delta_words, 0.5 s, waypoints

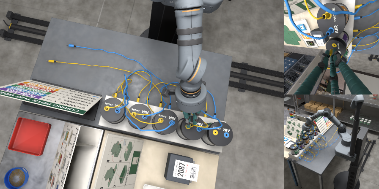R 216 794 54, 21 87 -45, -32 50 81, 15. Base. Camera 1058, 3 98 20, 100 -3 0

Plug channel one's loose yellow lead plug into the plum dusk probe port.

R right 1 down 18 near 2 tipaway 0 close 15 B500500500
